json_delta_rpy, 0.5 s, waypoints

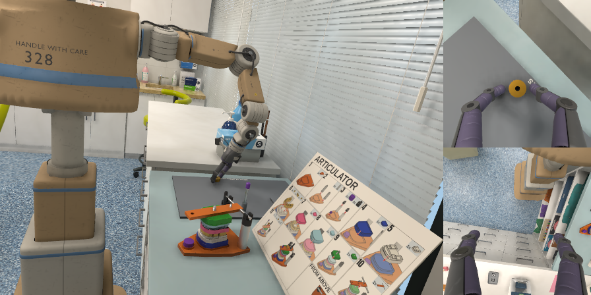R 285 -196 424, 0 0 -100, 0 100 0, 126, tips 0 -74 146, 0 74 147. L 50 532 25, -27 -25 -93, -68 73 0, 41, tips 0 29 146, 0 -28 146. Base. Camera 1106 102 509, -88 36 -30, 33 93 15

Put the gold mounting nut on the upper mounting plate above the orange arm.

{"right": {"position": {"x": -0.1, "y": -0.5, "z": 0.2}, "rotation": {"roll": 0.1, "pitch": 0.0, "yaw": 0.0}}, "left": {"position": {"x": -0.6, "y": -0.5, "z": 0.0}, "grip": 0.16, "thumb": {"thumb_x": 0.0, "thumb_y": -12.6, "thumb_z": -2.5}, "index": {"index_x": 0.0, "index_y": 17.0, "index_z": -4.0}}, "base": {"forward": 0.1, "left": 0.2, "turn_left": 0.0}}
